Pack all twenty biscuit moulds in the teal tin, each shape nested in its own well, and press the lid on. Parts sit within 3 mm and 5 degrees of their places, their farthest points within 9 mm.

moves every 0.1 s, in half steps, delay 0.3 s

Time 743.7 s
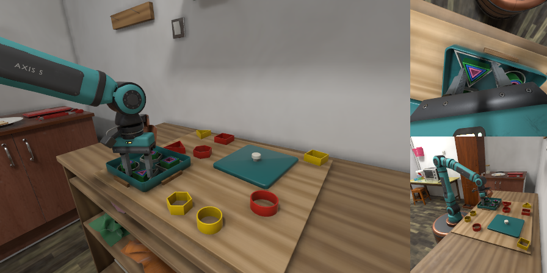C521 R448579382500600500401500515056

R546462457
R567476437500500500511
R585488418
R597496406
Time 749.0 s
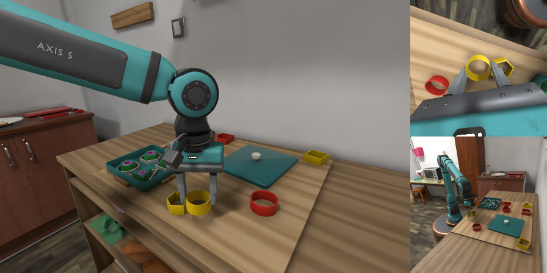C521 R493571342500600500401500515054

R404498589
R404500589
R404498591
R406500591
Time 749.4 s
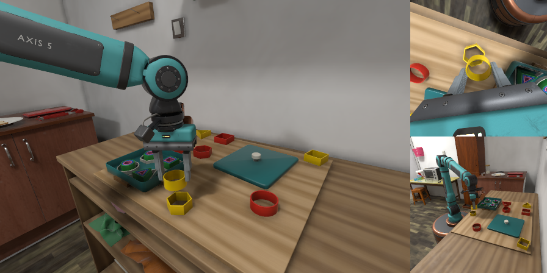C521 R478566356500600500401500515054

R406498591
R406498589
R404498589
R406502589
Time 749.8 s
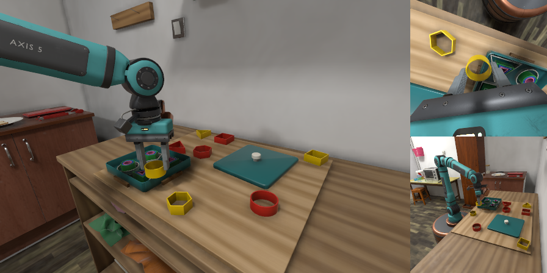C521 R463566371500600500401500515054

R408506589
R417510579
R427512569
R445514551
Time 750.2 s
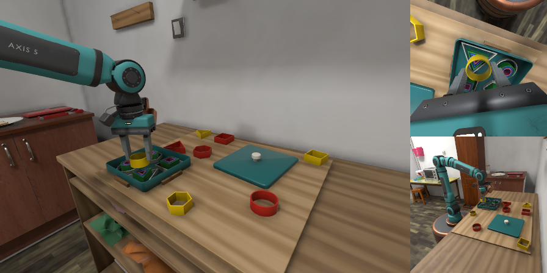C521 R447566386500600500401501515054

R463514534
R480512517
R491508507502500500500
hold
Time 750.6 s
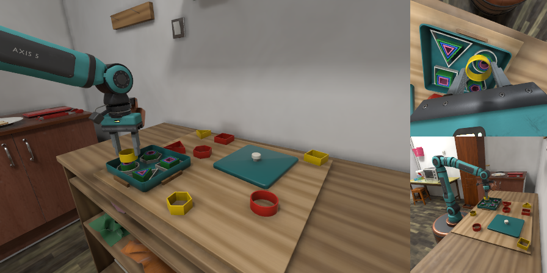C521 R435568398500600500401501515054

hold
hold
hold
hold
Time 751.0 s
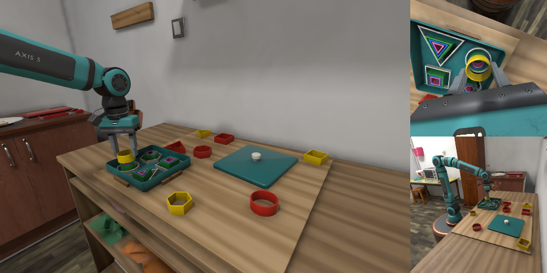C521 R433570400500600500401500515054

R500500498
R501500496
hold
hold
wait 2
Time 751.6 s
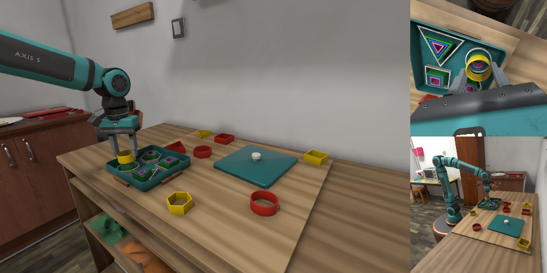C521 R433570400500600500401500515054

R500502498
R500506498
R500514498500500502500
R498518498
R498522498
R498524498
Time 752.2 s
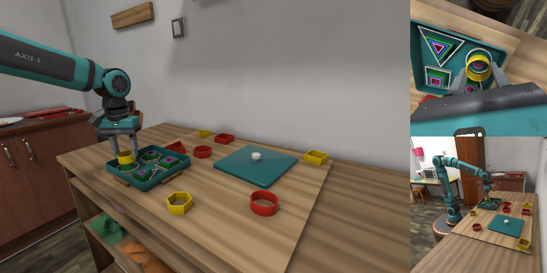C521 R433571400500600501401500515054

R500524498
R500524498
R500520498
R498516498
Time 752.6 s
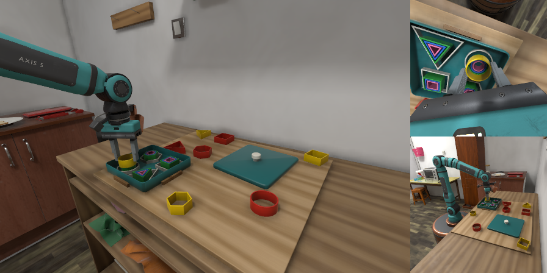C521 R433574400499600500401499515054

hold
hold
R500500500
hold
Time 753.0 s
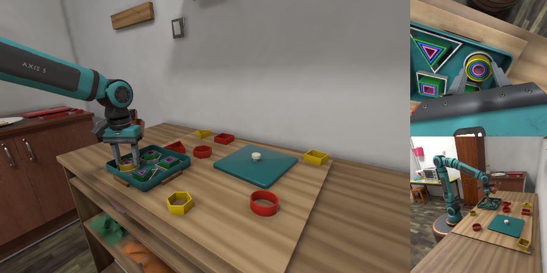C521 R433578399499600501401499515054

hold
R500500498500500500506
hold
hold
hold
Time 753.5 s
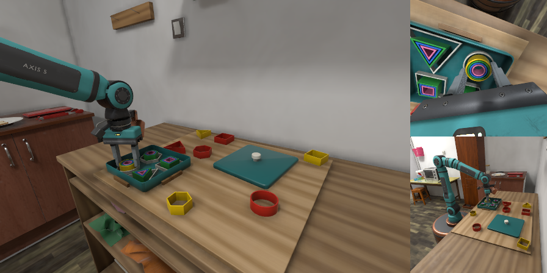C521 R433579400500600501401500515055

R498490498
R498480498
R500466498
R501456496
R510454488500504500500
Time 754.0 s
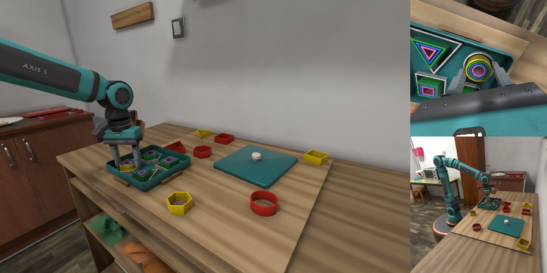C521 R433579399500600500401500515060

R523462476500508500500
R540476457500514500507
R559488438500518500500
R575494421500520498500
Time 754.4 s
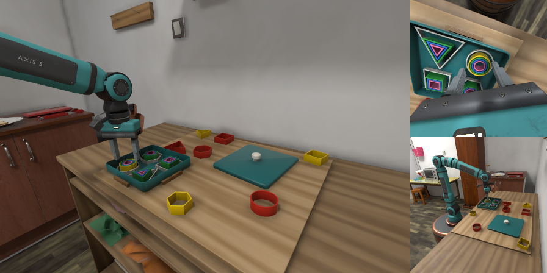C521 R434572399500600501401500516060

R585498410500522498500
R592498405500522498500
R593500403499522498500
R595498401499522498500
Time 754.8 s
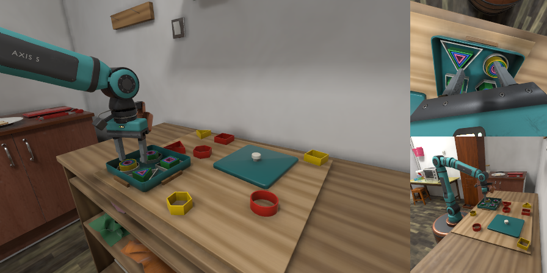C521 R444570389500600501403499525067

R595500401499522498500
R595498401497524499500
R595500401497524499500
R590500408497522499500
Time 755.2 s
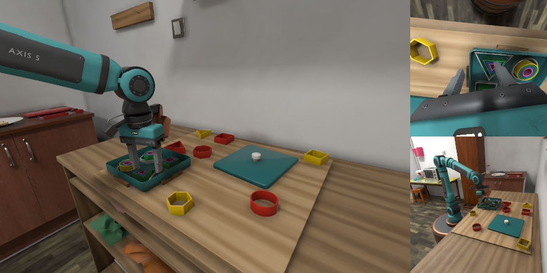C521 R459570373500600501407499537067

R579504417499522498500
R562504434499518498500
R544504453499514498500
R526504470499508498500
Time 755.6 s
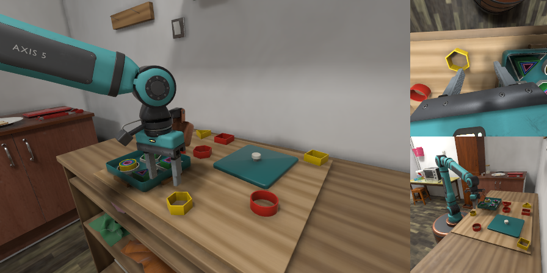C521 R474570358500600501413499549067

hold
R503502493
hold
hold
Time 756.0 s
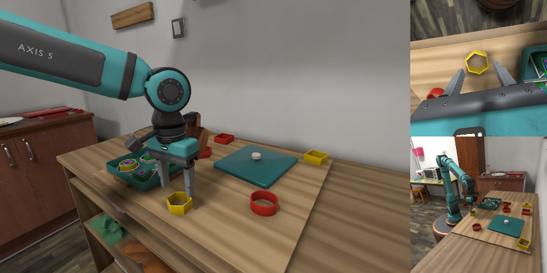C521 R482572350500600501417500556067

hold
hold
R497498502
hold
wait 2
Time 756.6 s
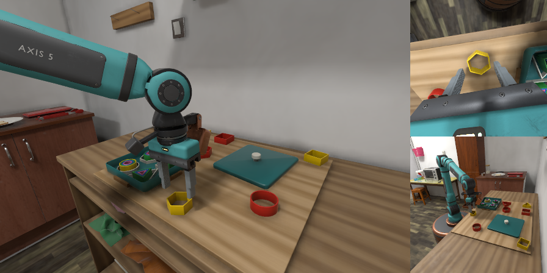C521 R482572350501600501417500556067

hold
R497508499500502500500
R497520499498504501500
R497532499
R498536501
